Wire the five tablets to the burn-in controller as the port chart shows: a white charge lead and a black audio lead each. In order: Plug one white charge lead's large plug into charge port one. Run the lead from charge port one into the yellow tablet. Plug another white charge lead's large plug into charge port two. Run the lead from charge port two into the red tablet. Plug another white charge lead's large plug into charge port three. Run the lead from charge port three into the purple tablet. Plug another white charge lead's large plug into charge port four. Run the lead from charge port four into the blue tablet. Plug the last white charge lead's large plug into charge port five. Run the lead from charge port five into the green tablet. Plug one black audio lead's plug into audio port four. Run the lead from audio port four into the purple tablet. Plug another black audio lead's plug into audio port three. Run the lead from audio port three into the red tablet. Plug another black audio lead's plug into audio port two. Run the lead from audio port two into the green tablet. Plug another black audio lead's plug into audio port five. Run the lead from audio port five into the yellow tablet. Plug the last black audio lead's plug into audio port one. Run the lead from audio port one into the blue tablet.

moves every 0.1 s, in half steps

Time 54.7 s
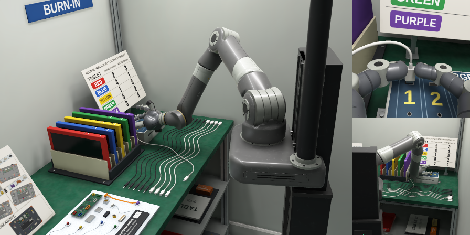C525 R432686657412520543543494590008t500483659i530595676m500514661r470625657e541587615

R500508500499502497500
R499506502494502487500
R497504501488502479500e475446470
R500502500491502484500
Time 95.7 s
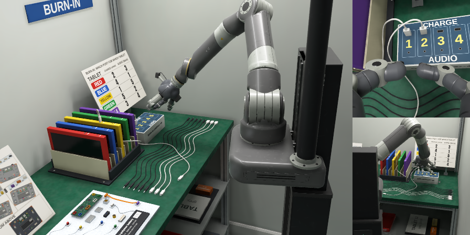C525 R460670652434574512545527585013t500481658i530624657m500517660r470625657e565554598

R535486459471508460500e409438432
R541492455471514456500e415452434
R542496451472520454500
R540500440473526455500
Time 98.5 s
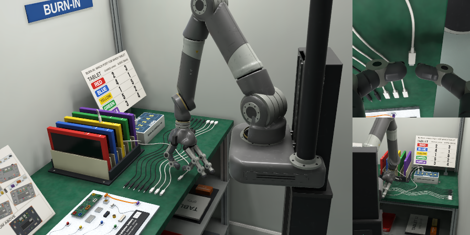C525 R491705571491597477584495446010t500482658i530625657m500515660r470623658e522544571

R507536505
R504524501
R502514501i500503497
R500508500i500503497
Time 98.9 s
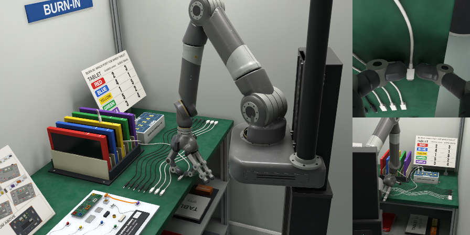C525 R492712571490597477585496447011t500482658i530619662m500516660r470625657e521549578

Ri500503497
Ri500506495
hold
hold
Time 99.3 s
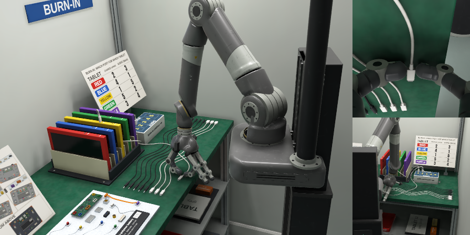C525 R492712571490597477585496447011t500482658i530621660m500516660r470625657e521549578

R501500498t500505500m500495500
hold
R499502497m500495500
Rt500504500m500495500
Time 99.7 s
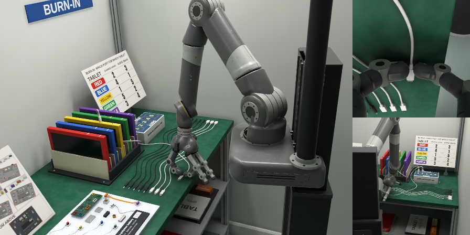C525 R492712571490597477585496447005t500485658i530625657m500513661r470625657e521549578

R500500500498500495500t500501498i500499500m500496497r500498501
R500498500496500492500t500503497i500496503m500492495r500495504
R498488499496500494500t500506495i500492506m500489492r500493506
R500476500498500495500t500506496i500492506m500489494r500492506
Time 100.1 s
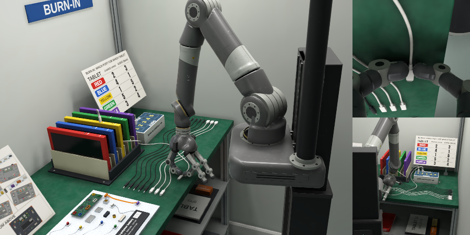C525 R492712571493597475584492447004t500484658i530622659m500512660r470622659e518549575

R500468500t500507496i500492506r500492506
R500470500i500492506r500492506
R500482500i500492505r500492505
Ri500492505r500492505
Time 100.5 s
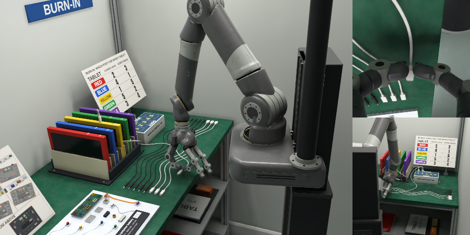C525 R492705571495597475584491447004t500485658i530611667m500512660r470611667e520544569

R500500500i500492505r500492505
Ri500492505r500492505
R500496500t500508495i500492504m500487493r500492505
R500486500t500512492i500492504m500481488r500493504
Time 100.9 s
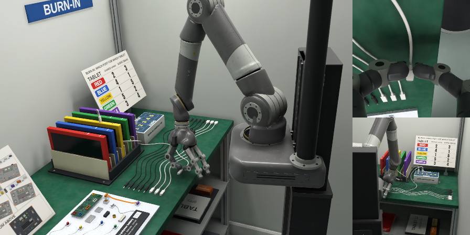C525 R492705571495597474584490447004t500485658i530602673m500512660r470602673e520544569

R500476500t500513492i500494503r500495502
R500472500i500496502m500480488
R500470500r500497501
R500470500
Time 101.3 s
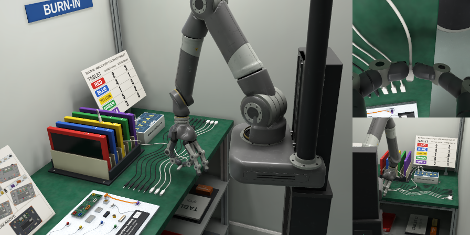C525 R492699571495597475584491447004t500485658i530596676m500512661r470596675e523540564

R500472500
R500484500
hold
R499500502
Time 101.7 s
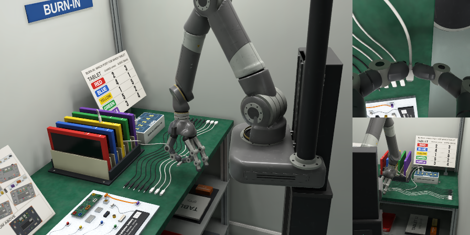C525 R492695571495597475584490447004t500485659i530595676m500512661r470595676e525538561

hold
Ri500499501m500480487r500508496
Rr500512494
Rr500512493
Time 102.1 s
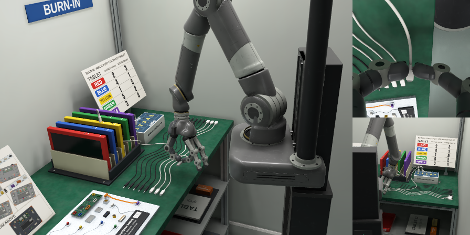C525 R492695571495597474584490447004t500485659i530595676m500512661r470601673e525538561

Rr500512493
Rr500511492
Rr500511492
Rr500511492
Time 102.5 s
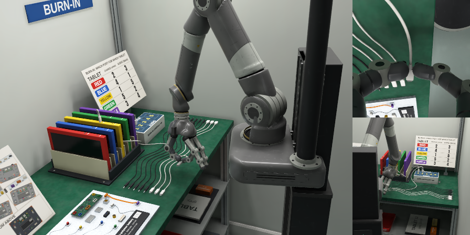C525 R492695571495597474584490447004t500485659i530595677m500512661r470615665e525538561

Rr500508494
hold
hold
R497486501502488501500
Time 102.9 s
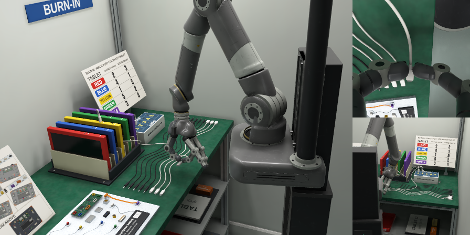C525 R492695571495597474584490447004t500485659i530595677m500512661r470622659e525538561

R492472504505472504500
R483460507509460505500e522482474
R471456509513450507500
R462452512518444510500
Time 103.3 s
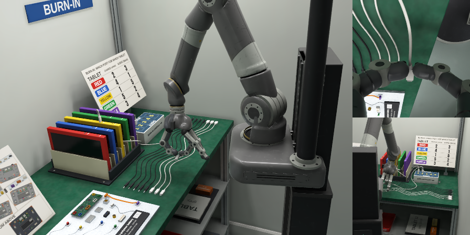C525 R488687573498598480596497473004t500485659i530595677m500512661r470623659e529534555

R456448512523442514500
R449446512526444517500
R445446511527448520500
R444444510529450525500
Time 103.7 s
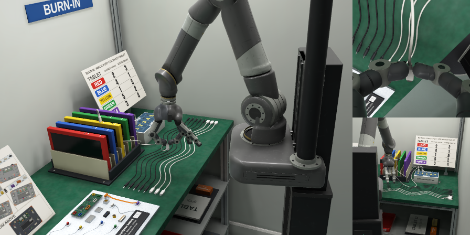C525 R477675576490599497598510517004t500485659i530595677m500512661r470623659e536529546

R440442509532454528500
R437442505534458531500
R435442505533462533500
R439446504531468532500
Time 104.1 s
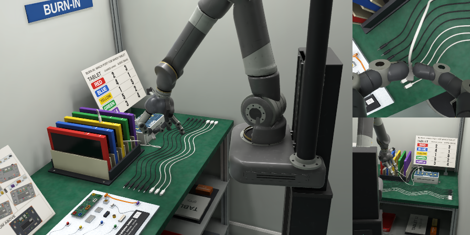C525 R464664577469594512585521549004t500485659i530595677m500512661r470623659e546526537

R446454502528474529500
R449458501526480528500
R451462500523484525500
R453466501522486522500
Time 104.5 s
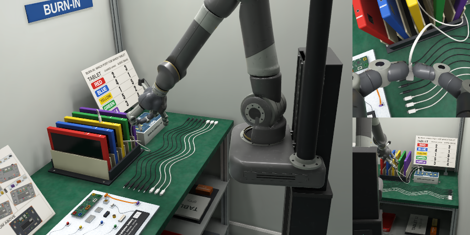C525 R450652578445580524567524571004t500485659i530595677m500512661r470623659e550525534

R452468498519486524500
R440462496524486528500e490502516
R421454496533484533500
R401450499542484538500
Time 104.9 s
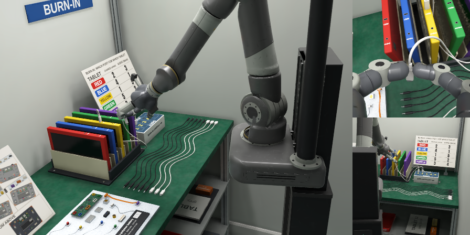C525 R436643578428562531553521582004t500485659i530595677m500512661r470623659e547525536

R391460496542486536500
R392482498540490531500
R398506500536492523500
R405526505531494519500
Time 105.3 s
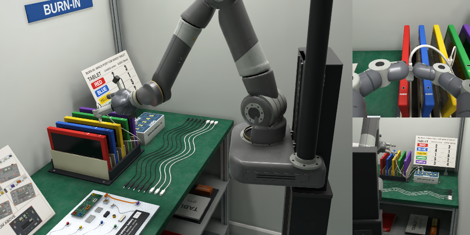C525 R412638578414534538542504591004t500485659i530595677m500512661r470623659e528533549

R419544508524496515500
R437556512518498510500
R458552511511500506500
R476540508506500502500
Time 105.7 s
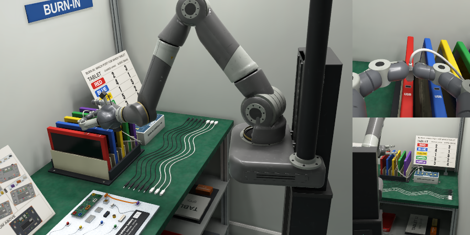C525 R398647580411522541540494591004t500485659i530595677m500512661r470623659e508547559

R492520504504500501500
R499506502
hold
hold
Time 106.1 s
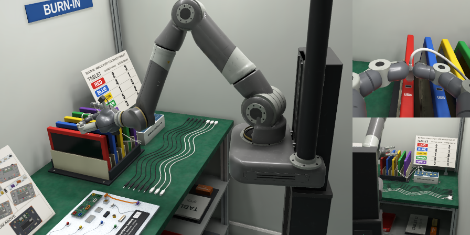C525 R396650581411520541540493591004t500485659i530595677m500512661r470623659e505549561

R500512500497500501500
R498520499
R498516499
R500508500
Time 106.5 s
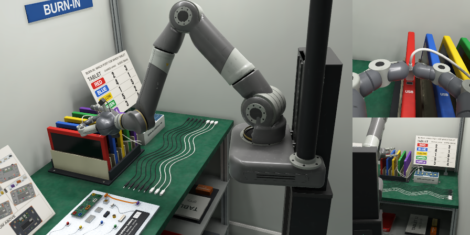C525 R396653581411520541540494591004t500485659i530595677m500512661r470623659e503552562

R500504500
R499506502
R499508502
R500510500
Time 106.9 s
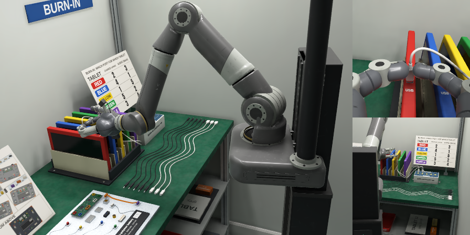C525 R396654581411520541540494591004t500485659i530595677m500512661r470623659e503552562

hold
hold
R499512502
R501516503
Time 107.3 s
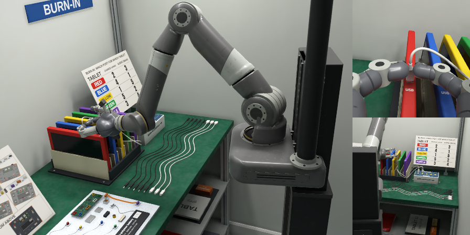C525 R396654581411520541540494591004t500485659i530595677m500512661r470623658e502553563

R501518503
R501518503
R501518503
R502518501
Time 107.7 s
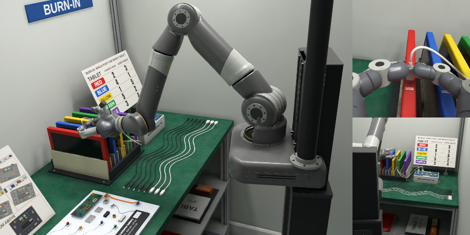C525 R396655581411519541540493591004t500485659i530595677m500512661r470623658e502554563

R502516501
hold
hold
R502510501t500496499i500527483m500505499r500502499
R502508501m500506499
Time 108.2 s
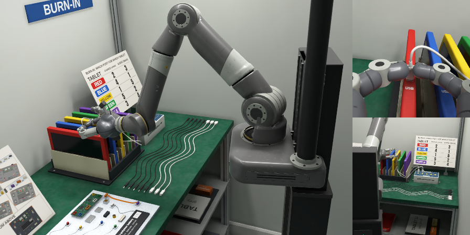C525 R396655581411520541540493591004t500484658i530599675m500512660r470624658e502554563

R502504501t500495499m500507499r500502498
R500498500496502499500t500497500i500512491m500505501
R497494501490502486500t500499500m500501500e528476499
R497492501483504469500m500499500e551458499
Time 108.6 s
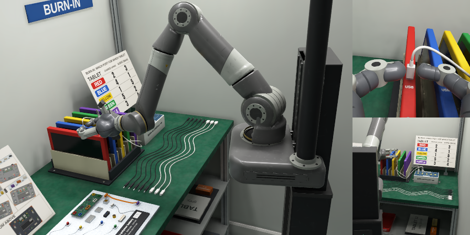C525 R396655581412526541541494591014t500480657i530624657m500518660r470626655e504551563

R499490504480504459500t500501500r500499501e557454495
R497492501480502459500i500502498r500499501e547460487
R496494501483500464500e529470472
R497496501485502469500
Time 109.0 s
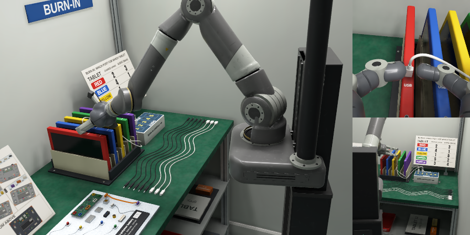C525 R396655582425554537541494591013t500481657i530623659m500517659r470625656e514543560

R499496502486502472500
R500498500489500477500
R500500500493500483500
R497498501496500488500
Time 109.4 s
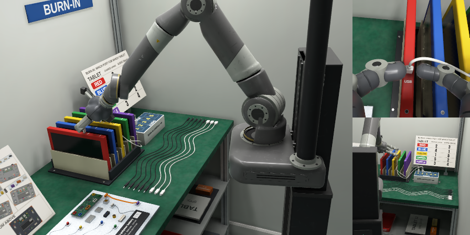C525 R396654582435569533541495591012t500481657i530623659m500517659r470625656e513540549

R497498501497502490500
R499500504497502490500
R500500500495500490500e497502509
R499500502496500488500
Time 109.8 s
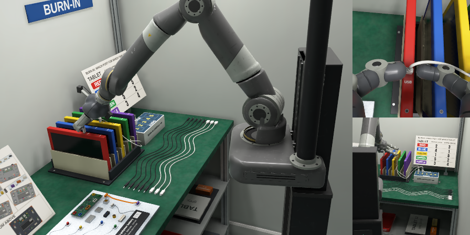C525 R395654582440574531541495591012t500481657i530623659m500517659r470625656e512540547

R500502500496500488500
R499502502494500487500
R497498503492502480500
R497500503488502473500
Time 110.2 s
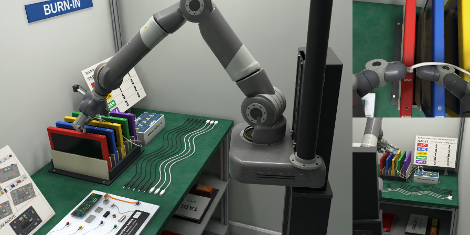C525 R395654582449582528541494591012t500481657i530623659m500517659r470625656e512543557

R496500501487500476500
R498500499491500488500
hold
hold
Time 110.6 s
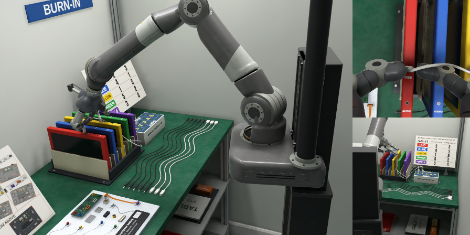C525 R395654582459588523541496591012t500481657i530623659m500517659r470625656e511547563

hold
hold
Rt500502501i500502498m500498501
Rt500504501m500496501
Rt500504500m500496500
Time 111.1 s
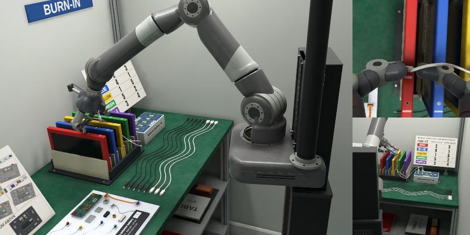C525 R395654582459588523541496591011t500482658i530623659m500516660r470625656e511547563

Rt500505500m500495500
Rt500504500m500495500
Rt500499500m500499500
Rt500504497i500501499m500492495r500497503
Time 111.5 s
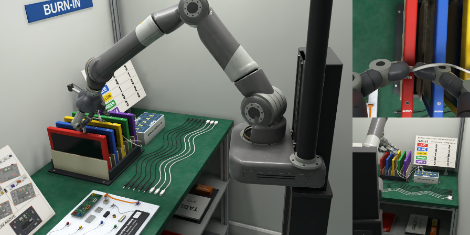C525 R395654582459588523541496591004t500485659i530622659m500513661r470625656e511547563

Rt500510494i500498502m500483490r500494505
Rt500515491i500494505m500477485r500493506
Ri500491507r500492506
Ri500491507r500492506
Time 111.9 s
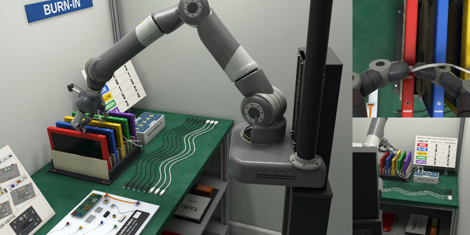C525 R395654582459588523541496591004t500485659i530616665m500513661r470618662e511547563

Rt500515490i500494505m500476484r500492506
Ri500497502r500492505
R500504500i500498501r500492505
R500510500i500497502r500492505
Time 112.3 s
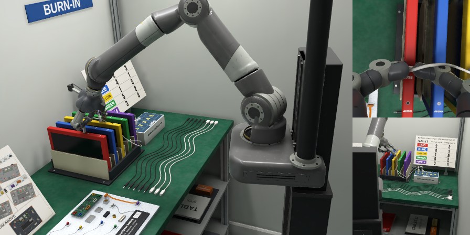C525 R395654582458588523541496591004t500485659i530609670m500513661r470608669e511547563

R502514501501500498500i500497502r500492505
R502518501i500496502r500492505
R501522503i500498501r500492504
R501522503
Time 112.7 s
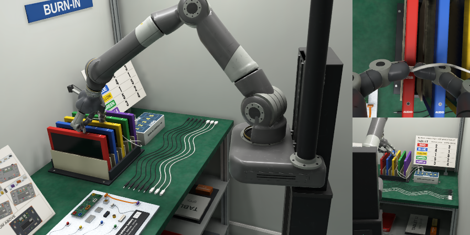C525 R395655582459588523541495591004t500485658i530604672m500513661r470599674e510547563

R502520501i500497502
R501518503r500497501
R501508503
R501500503i500499500
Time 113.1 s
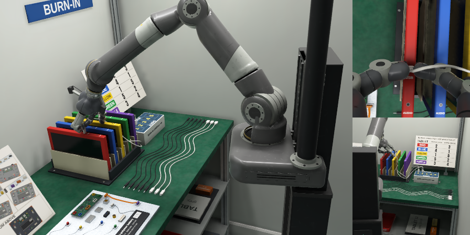C525 R395656582459588523541495591004t500485659i530602674m500513661r470596676e510547563

R499496502
hold
Ri500498501
Ri500496502
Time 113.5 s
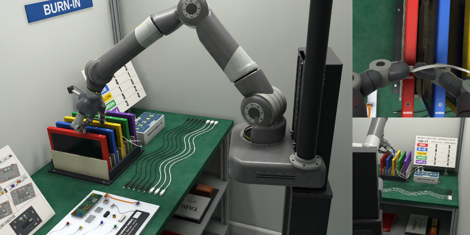C525 R395656582459588523541495591004t500485659i530601674m500513661r470595676e510547563

hold
hold
hold
R499494502
hold
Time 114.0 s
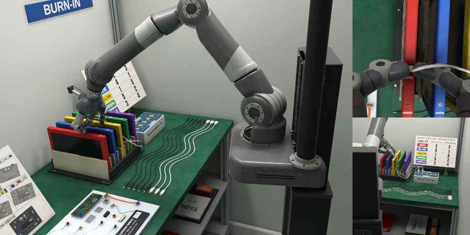C525 R395656582459588523541495591004t500485659i530598675m500512661r470595676e510547563

hold
hold
R502496501m500477485r500501499
R502494501t500509494i500509494m500486491r500512494
Rt500500497i500521487m500498496r500521489
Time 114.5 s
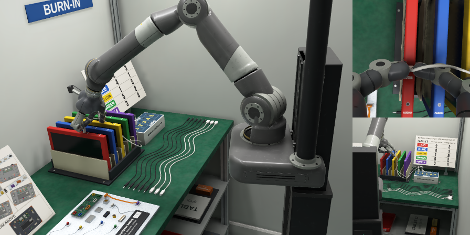C525 R395655582459588523541495591004t500485659i530599675m500512661r470597675e510547563

R503494499t500496499i500520487m500504498r500524486
R503494499t500495499i500517488m500505498r500517488
R506496496m500506500
R513500494i500505496m500503501r500505496
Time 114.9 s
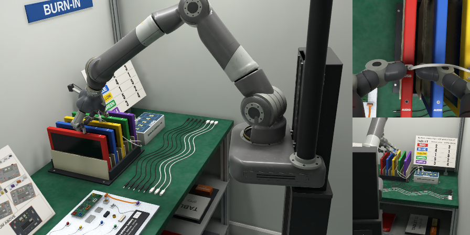C525 R396654582459588523541495591013t500481658i530619662m500517659r470619662e511546563

R523500489t500499500i500505496r500505496
R535498485i500505496
R543490481i500505496r500503497
R544478484502498501500i500504496r500503497
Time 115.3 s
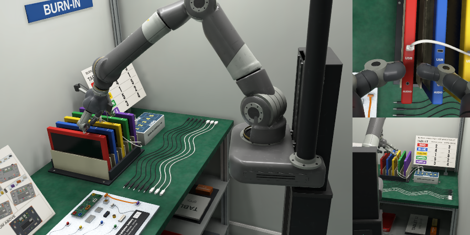C525 R403652579459588523541495591014t500480658i530624657m500517660r470622660e516542560

R546464489506494500500
R562452498513488500500r500504496
R581446511519484500500
R597452532523478500500
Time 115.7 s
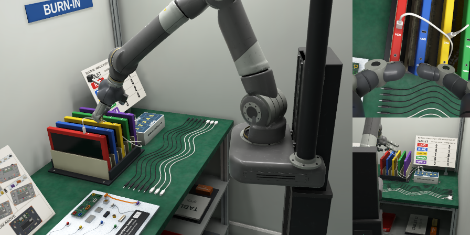C525 R419642580455584529531484594014t500480658i530623659m500517660r470622660e530532552

R602466553527476497500i500503497r500503497
R601484569527476495500
R596498578526476492500
R594506584527476490500
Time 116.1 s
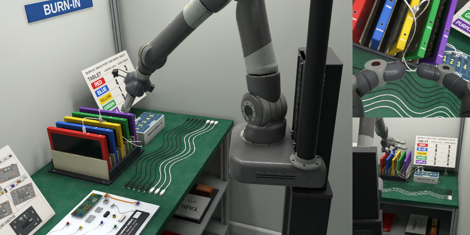C525 R441638595452579537512464592014t500480658i530623659m500517660r470621660e547526541

R590512587525478488500r500503497
R590520587524478487500
R590524589522480485500
R587526590520482484500r500503497
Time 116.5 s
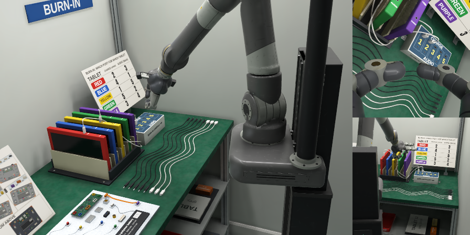C525 R461643615453577544492447585014t500480658i530623659m500517660r470620661e552525539

R585528589519482483500
R588532588517482481500
R588534588518484479500r500503497e496508535
R586536587516484478500e492512542
